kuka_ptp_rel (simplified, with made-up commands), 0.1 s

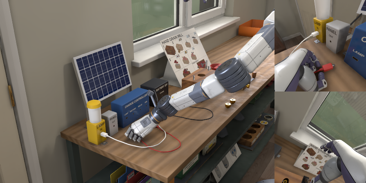R joints 121 7 -96 77 -95 82 -109, 592 60 511, 0 0 -100, 100 0 0, 96, tips 15 -12 123, 21 106 124, 4 106 125, -13 107 122, -28 104 102. L joints 14 64 -44 68 11 -33 134, 515 634 -4, 51 -11 -85, -21 -98 0, 7, tips 18 -31 106, 18 -63 107, 6 -43 74, -10 -40 66, -21 -39 60. Torso joints 795. Base. Camera -375 1526 751, 64 -66 -39, -73 -68 -4

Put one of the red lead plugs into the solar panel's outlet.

R: PTP_REL {A1 -0.03, A2 -0.03, A3 -0.01, A4 -0.09, A5 0.00, A6 -0.02, A7 -0.06}
L: PTP_REL {A1 0.06, A2 -0.04, A3 -0.03, A4 -0.07, A5 0.04, A6 0.01, A7 -0.07}
L: GRIP(1.6)
